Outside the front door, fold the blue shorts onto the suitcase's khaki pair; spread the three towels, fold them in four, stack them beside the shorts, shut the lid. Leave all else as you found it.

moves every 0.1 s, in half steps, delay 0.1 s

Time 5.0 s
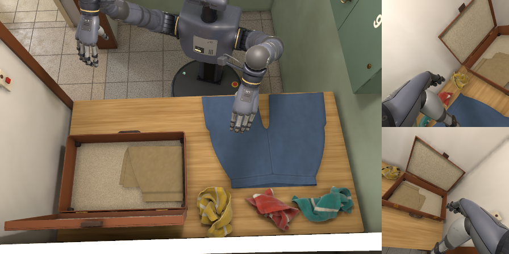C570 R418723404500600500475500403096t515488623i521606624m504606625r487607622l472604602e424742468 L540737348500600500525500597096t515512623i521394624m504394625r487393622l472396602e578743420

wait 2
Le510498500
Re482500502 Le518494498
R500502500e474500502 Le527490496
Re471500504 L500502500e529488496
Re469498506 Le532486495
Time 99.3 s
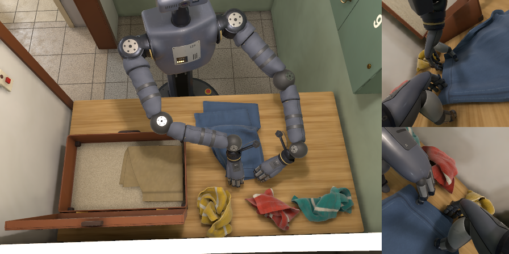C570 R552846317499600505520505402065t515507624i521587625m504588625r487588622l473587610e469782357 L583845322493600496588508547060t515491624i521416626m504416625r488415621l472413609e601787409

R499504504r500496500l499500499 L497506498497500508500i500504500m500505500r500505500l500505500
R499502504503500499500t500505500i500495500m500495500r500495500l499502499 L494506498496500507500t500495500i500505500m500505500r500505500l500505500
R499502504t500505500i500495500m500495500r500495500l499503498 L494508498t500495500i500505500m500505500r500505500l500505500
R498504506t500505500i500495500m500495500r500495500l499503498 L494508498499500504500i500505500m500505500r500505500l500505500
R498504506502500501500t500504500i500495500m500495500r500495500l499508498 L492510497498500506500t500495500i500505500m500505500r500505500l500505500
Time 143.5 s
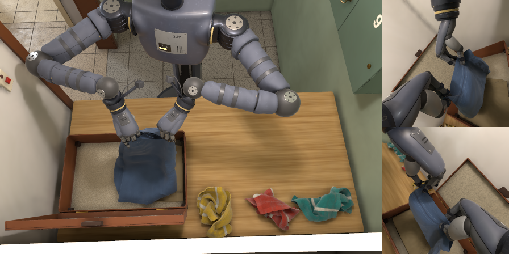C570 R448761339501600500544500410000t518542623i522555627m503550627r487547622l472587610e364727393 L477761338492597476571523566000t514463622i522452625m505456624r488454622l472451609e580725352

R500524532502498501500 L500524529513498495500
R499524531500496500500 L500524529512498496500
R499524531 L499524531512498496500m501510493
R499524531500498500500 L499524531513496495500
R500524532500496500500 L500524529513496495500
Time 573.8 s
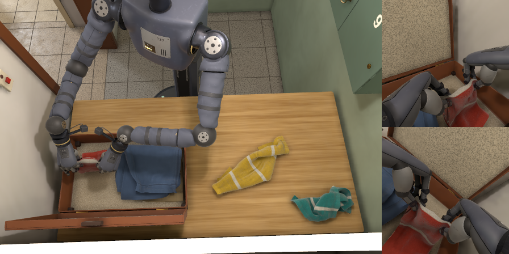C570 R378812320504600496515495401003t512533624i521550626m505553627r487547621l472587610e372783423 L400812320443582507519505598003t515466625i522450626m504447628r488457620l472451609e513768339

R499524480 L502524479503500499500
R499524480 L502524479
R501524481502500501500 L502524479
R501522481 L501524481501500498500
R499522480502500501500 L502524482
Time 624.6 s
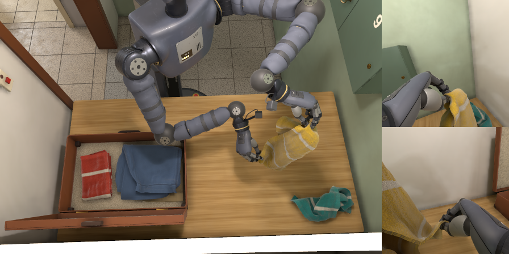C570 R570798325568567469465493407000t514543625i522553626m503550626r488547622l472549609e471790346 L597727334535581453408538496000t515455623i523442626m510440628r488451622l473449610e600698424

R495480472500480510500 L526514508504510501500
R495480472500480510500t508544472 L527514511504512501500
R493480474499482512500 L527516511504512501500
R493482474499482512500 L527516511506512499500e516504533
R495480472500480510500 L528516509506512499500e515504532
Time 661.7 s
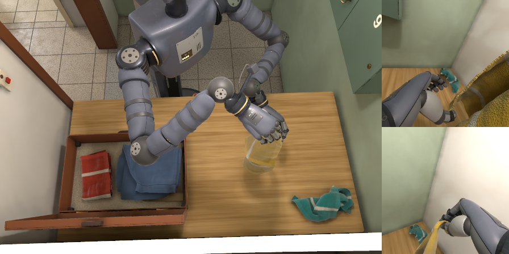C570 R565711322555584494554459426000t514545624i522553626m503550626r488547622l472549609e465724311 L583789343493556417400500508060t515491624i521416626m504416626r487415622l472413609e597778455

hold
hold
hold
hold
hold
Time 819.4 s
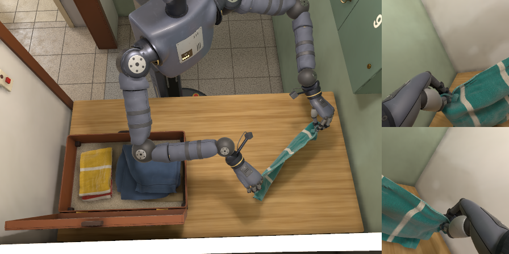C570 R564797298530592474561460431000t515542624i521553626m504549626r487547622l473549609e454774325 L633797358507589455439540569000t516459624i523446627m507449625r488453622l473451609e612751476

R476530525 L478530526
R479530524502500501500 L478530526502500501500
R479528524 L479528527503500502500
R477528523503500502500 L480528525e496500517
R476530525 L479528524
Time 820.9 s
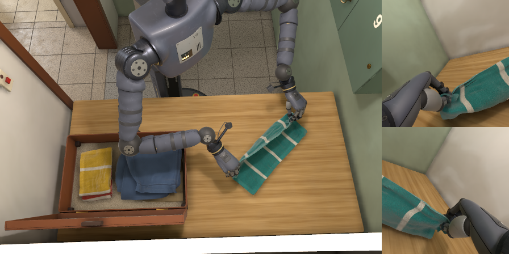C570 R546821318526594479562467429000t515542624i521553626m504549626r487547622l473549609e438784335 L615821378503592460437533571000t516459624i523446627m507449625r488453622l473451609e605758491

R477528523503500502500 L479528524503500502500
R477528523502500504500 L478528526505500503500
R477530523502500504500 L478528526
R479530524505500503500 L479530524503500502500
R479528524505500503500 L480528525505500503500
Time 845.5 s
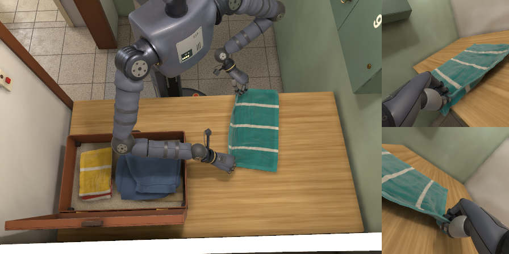C570 R543843329524597500595477478000t516543624i521553626m504549626r487547622l473549609e431783335 L560842421507593463412523541000t515457624i522448626m503451626r487453621l472451609e595774492

R495502468 L497500469
R494502469 L499502470498500499500
R496500478501500498500 L500502476
R497500483 L498500484
R498500492 L498500492
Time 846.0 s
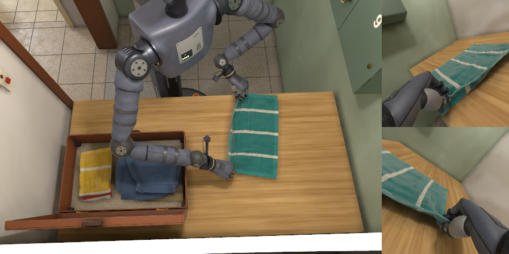C570 R542843321525597500594476478000t516543624i521553626m504549626r487547622l473549609e431779331 L559843413508592462412524541000t515457624i522448626m503451626r487453621l472451609e595777485

R499500497500502500500
hold
hold
hold
hold
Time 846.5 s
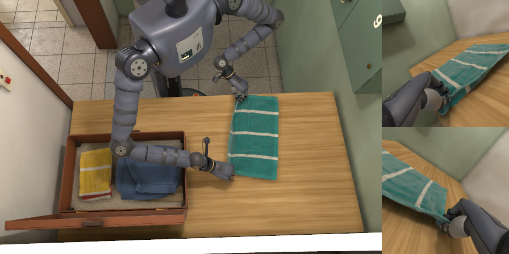C570 R542843320525597499594476477000t516543624i521553626m504549626r487547622l473549609e431779331 L559843412508592462412524541000t515457624i522448626m503451626r487453621l472451609e595778485

hold
hold
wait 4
R499500497500498500500 L496500499499498497500
R497500493500496500500 L488500497499496494500
R498500489500494500500 L480502494498496492500
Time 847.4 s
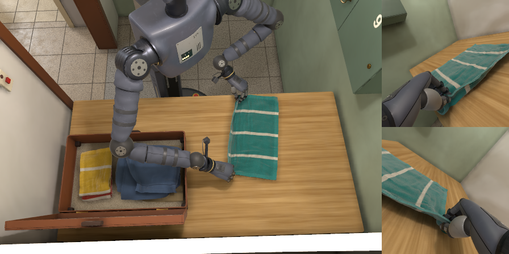C570 R542843320525597500594476478000t516543624i521553626m504549626r487547622l473549609e431779331 L559843412509592462412525540000t515457624i522448626m503451626r487453621l472451609e594779484

R497500486499494497500 L477502492498496492500
R497502486499494497500 L474502492498494489500
R495502487501494498500 L472502491498494489500
R495502487500494500500 L473502489497494486500
R493504486500496500500 L476502489497492483500e453538490
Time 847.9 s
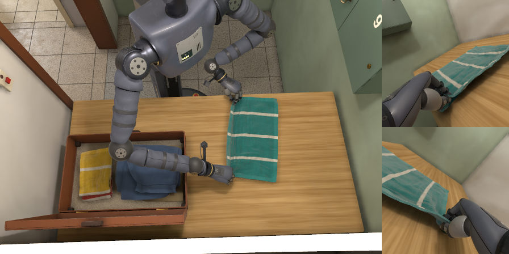C570 R541843316526596501595474483000t516543624i521553626m504549626r487547622l473549609e432774327 L552843410520590461413534535000t515457624i522448626m503451626r487453621l472451609e587787480

R496504488 L481502492496492485500e454532500
R495502489500498500500 L486502495498496489500e467522502
L492500497499498494500e483512500
L498500499
hold
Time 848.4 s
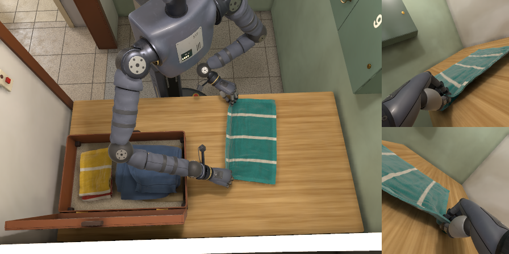C570 R540844314526596501595474485000t516543624i521553626m504549626r487547622l473549609e433769324 L549843408530587460415544530000t515457624i522448626m503451626r487453621l472451609e578794478

hold
L500500500
hold
Rt505538477i498477488m501489493r500502500l499502501 Lt505461477i497522489m502511494r500497501l499497500
R497498501t502515492i499494496m500504498r500508500l497510502 L497498501t502485492i499504497m501496498r500491501l498490501e494502508
R494498501t499485500i500515500m499522501r499527502l498522502 L496498502t500515500i499483501m500476502r498473502l498478501e490504515
R493496503t498473501i501521500m498521500r499526500l500523500 L495496504t498527500i499479500m498476499r499471501l500477500e489504517
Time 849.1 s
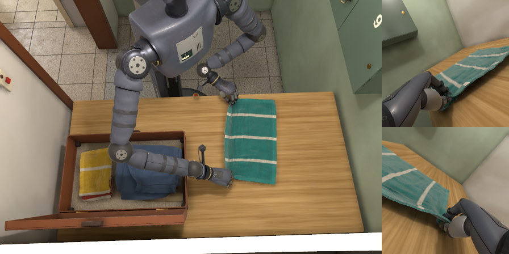C570 R540844314526596501595474485000t517544623i521556626m506553626r487552622l471555610e433769324 L549843408530587460415543530000t516456624i522446626m505448625r487447622l471445610e577794479

R496496502t498470501i500522499m498523499r501519499 L494496501t499530500i498478498m499477499r501480499e488504514
R496496502t499482500i500513499m499511498r501508498l501508499 L494496501t499518500i499487499m500490498l501490499e488504514
R494498501t500495500i499504499l501506499 L494496501t500505500i500495500m500496500l501494499e488504514
R494498501i500499500 L496496502e488502514
R494496501m501499500 L494498501t500498500i501502500m500501500l501498500e488502514
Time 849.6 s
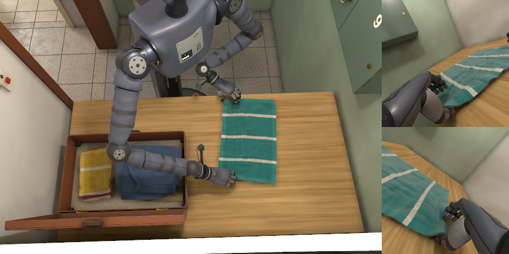C570 R538843314526596501595474485046t515516624i521578625m503577625r487576621l472577610e431769324 L548842408530587460415543530047t515484624i521422625m504423625r488423622l472422609e574795483

R494496501t500501500i500499500 L494498501i500501500m500501500e488502514
R494496501 L494496501t500499500e488504514
R494496501 L496496502e488502514
R494496501 L496496502e488502514
L496496502e488502514
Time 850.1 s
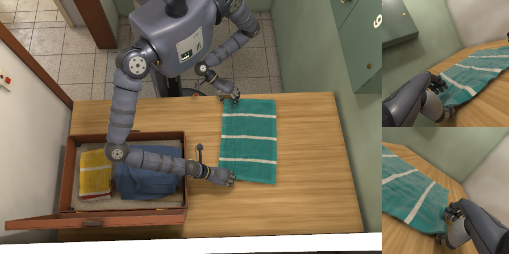C570 R537842314526596501596474485044t515517624i521576625m504576625r487577621l472579609e429768324 L546841409530587460415543530044t515483624i521423626m504424625r488423622l472421609e571796487

R497498501 L496498502e491502510
L497498501
hold
hold
hold
R500490500499500502500 L499490502503498502500
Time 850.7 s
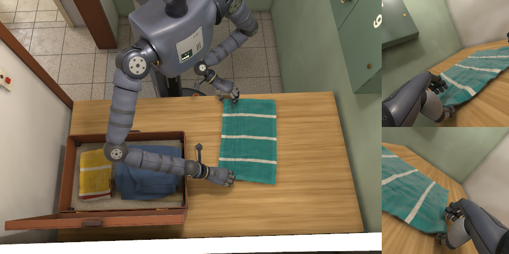C570 R536842314526596501596474485044t515517624i521576625m504576625r487577621l472579609e429768324 L546841409530587460415543530044t515483624i521423626m504424625r488423622l472421609e569796488

R500478500498500503500 L498480499507496507500e491502510
R500468500498500506500 L501470498513494513500e483502518
R506464502499500509500 L507466497516492516500e480504518
R523470501499500509500 L522472500516490516500e483500518
R539480502500498510500 L538480501516488516500e488498518
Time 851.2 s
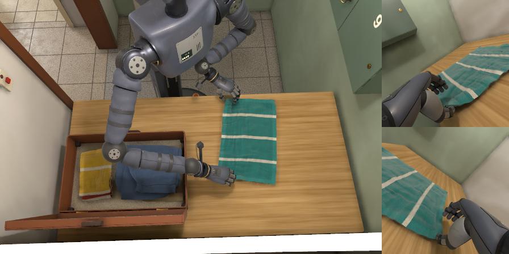C570 R537836314522598500597478486044t515517624i521576625m504576625r487577621l472579609e428766323 L546835409524592469411534530044t515483624i521423626m504424625r488423622l472421609e566797491

R553488500499496512500 L554488503516488516500e498494518
R560494500498496513500 L561494503516488516500
R562498501498496511500 L565498503516488516500
R562500501498496511500 L564500502516488516500
R557508502498498511500 L557506502515488513500
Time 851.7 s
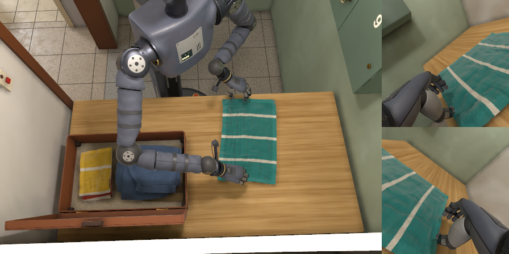C570 R550833315512599500599488489044t515517624i521576625m504576625r487577621l472579609e443767320 L559833410512598486404515523044t515483624i521423626m504424625r488423622l472421609e568795494

R549514502499498509500 L549516502514490512500
R540524501502498508500 L542526502510494509500
R533530501500500507500 L536530500508494506500
R523526501498500506500 L524526500505496503500
R514520500499500504500 L516520498503498502500e509496494
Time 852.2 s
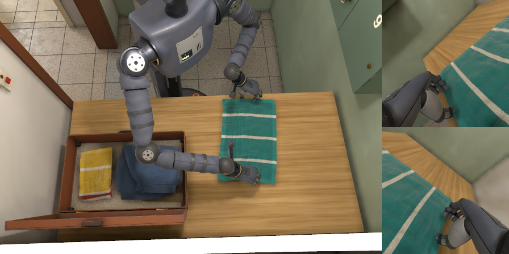C570 R562838315503600500599497490044t515517624i521576625m504576625r487577621l472579609e460769322 L572838411503600498401503516044t515483624i521423626m504424625r488423622l472421609e572793493

R507510500 L507510500
hold
R500500500
L500500500
hold
R500504500 L500504500
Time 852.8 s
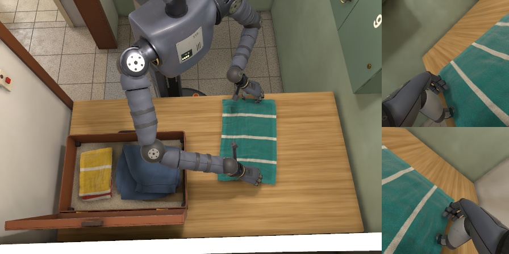C570 R564840315501600500600499490044t515517624i521576625m504576625r487577621l472579609e464769324 L574840411501600499401502515044t515483624i521423626m504424625r488423622l472421609e573792493

R499508502 L500508500502500501500
R497512501 L497512501
R497514501 L498514499
R497516501 L497516501
R497516501 L497516501
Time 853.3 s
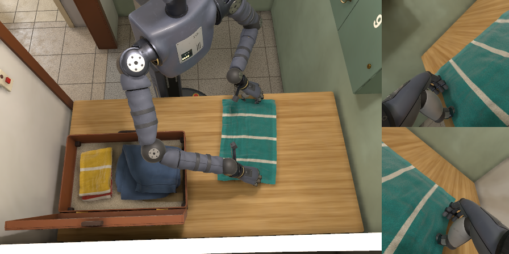C570 R564843315501600500600499490044t515517624i521576625m504576625r487577621l472579609e464770324 L574843411501600500401501515044t515483624i521423626m504424625r488423622l472421609e573793492

R496514499 L497514501
R497510501 L500510500
hold
hold
Rt500504500i500496500m500497500r500496500l500496500 Lt500496500i500505500m500504500r500505500l500504500
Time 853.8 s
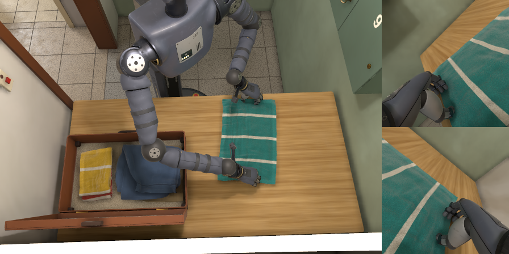C570 R563846315501600500600499490044t515517624i521576625m504576625r487577621l472579609e464772325 L573845411501600500401501515044t515482624i521424626m504424625r488423622l472421609e572793493

Rt500505500i500495500m500496500r500495500l500495500 Li500506500m500505500
Rm500496500l500495500 L499504502r500506500l500504500
Rt500505500i500495500m500496500r500496500l500495500 Lt500496500i500506500m500505500r500506500l500505500
Rt500504500i500495500m500496500r500496500l501495500 Lt500496500i500506500m500505500r500506500
Rt500504500i500495500m500496500r500496500l501495500 Lt500496500i500506500r500506500l500505500
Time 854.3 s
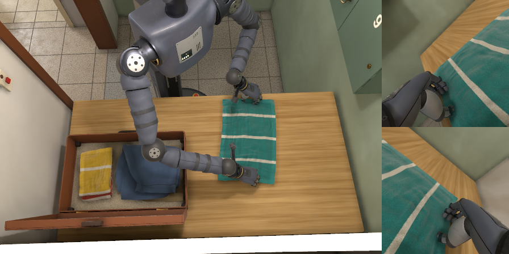C570 R563846315501600500600499490034t515522624i521571625m504571625r487571621l472572609e464772325 L573845411501600500401501515035t515480624i521430626m504430625r488431622l472427609e572793493

Rt500505500i500495500m500496501r500496500l500495500 Lt500495500i500507499m500505500r500506500l500505500
Rt500505500i500495500m500496501r500496500l500495500 Li500507499m500505500r500506500l500505500
Rt500505500i500495500m500495500r500496500l500495500 Lt501495500i500506500r500506500l500505500
Rt500506500i500494500m500494500r500496500l500495500 Lt501494500i500504500m500505500r500506500l500506500
Rt500506500i500494500m500494500r500496500l500495500 Li500505500m500504500r500506500l500506500
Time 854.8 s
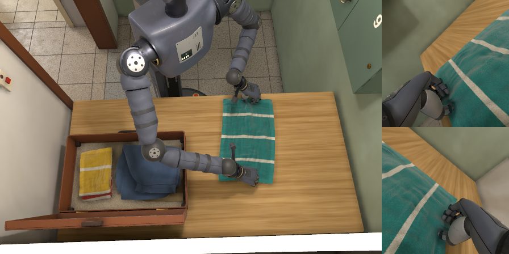C570 R563845315501600500600499490022t515527625i521564626m504565625r488564621l472564609e464772325 L573845411501600500401501515023t515476625i521439626m504437625r488440622l472434609e572793493

Rt500506500i500494500m500495500r500496500l500495500 Lt500494500i500506500m500504501r500506500l501506500
Rt501506500i500494500m499495500r500496500l500495500 Lt500494500m500505500r500506499l501506500
Rt501506500i500493500m499495500r500496500l500495500 Lt500493500i500506500m500505500r500506499l500506500
Rt500507500i500493500m500495500r500496500l500495500 Lt500493500i500507500m500506500r500505500l500506500
Rt500507500i500492499m500494500r500496500l500495500 Lt500492499i500508499m500505500r500504500l500506500
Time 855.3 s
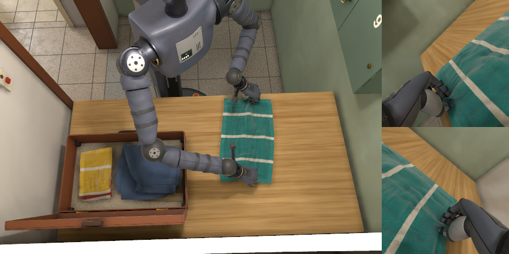C570 R564845315501600500600499490008t515534625i521556627m504557626r487558621l472556609e464772325 L573845411501600500401501515011t515470625i521445626m504443626r488449621l472444610e572793493

R498504499t500505499i500491498m500493499r500495500l500495500 Lt500497499i500508498m500506499r500503500l500506500
Rt500504499m500492499r500495500l501495500 Lt500497499m500507499
Ri499495498m500491498r500495500 Lt501479493i499511496m501506497
Rt502524492i498488495m501493496r500494500 Lt504463484i498519491m501508495
Rt505541482i497480491m501490494r500495500l500499500 Lt506452473i497526486m501511492
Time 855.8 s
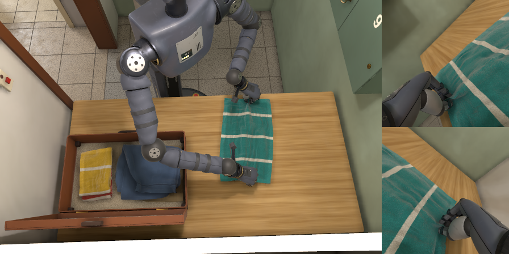C570 R564845315502600500600498491004t514533626i522552626m503552627r487551622l473549609e464771325 L573845411501600500401501515003t516467625i522449626m504448626r488453621l472451610e572793493

Rt508551470i497473486m502487491 Li497526486m501512493
hold
Rt508549470i496472485 Li497528485
Lt506455474
hold
Ri496471485m503485492
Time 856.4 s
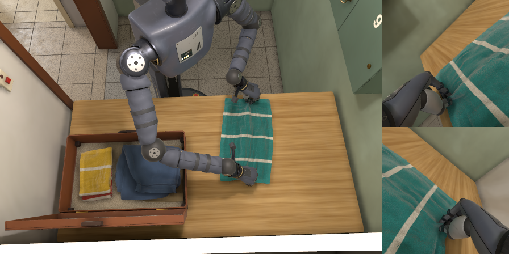C570 R563845315501600500600498491000t514538625i522552626m502553626r487547621l472549609e464772325 L573845411501600500401501515002t517464624i522448626m509448625r488453621l472451610e572793493

hold
Rt507548471m502485492
hold
hold
hold
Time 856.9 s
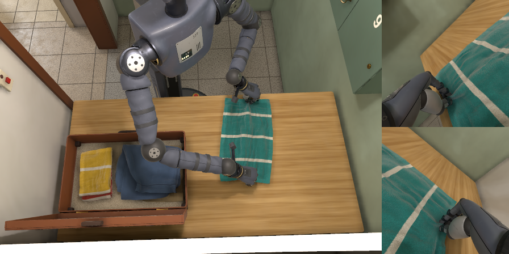C570 R563845315501600500600499490000t514538625i522552626m502553626r487547622l472549609e464772325 L573845411501600500401501515002t517464624i522448626m509448625r488453621l472451610e572793493

hold
R499496497 L500498500500500500500
R499486497 L500488500
R499474497499502497500 L503476499501500498500
R501466498 L503466499499500497500
R500462500499500497500 L503462499499502497500
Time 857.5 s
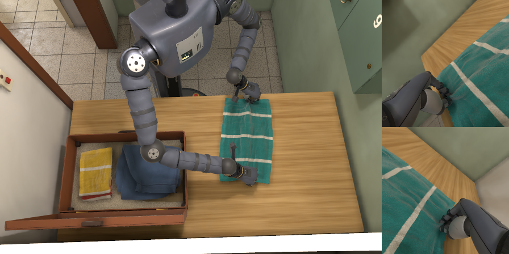C570 R563843315502600500599498490000t514538625i522552626m501553626r487547622l472549609e463771324 L574843411502600500401502515002t517464624i522448626m509448625r488453621l472451610e572793493

R500460500499502497500 L504462498499502497500
R499462497 L507462497499504497500e518492495
R501462496499502497500 L508462496499506497500
R499464494499504497500e491482489 L509464497499508497500
R498464496 L509464497499506497500
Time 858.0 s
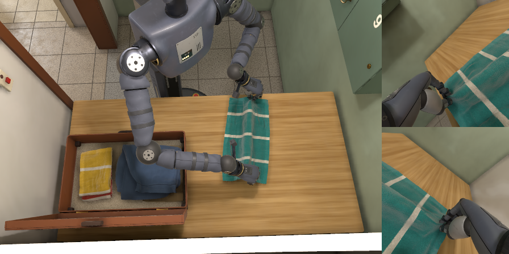C570 R564832315504600499599496488000t514538625i522552626m501553626r487547622l472549609e460768322 L575832410504600499402504519002t517464624i522448626m509447625r488453621l472451610e576792492

R499464497501502498500 L509464497499506497500
R501464496502504497500 L508464496501506498500
R499464497499504497500 L509464497501506498500
R498464496499502497500 L511464495499506497500
R498462496499502497500 L511464495499506497500
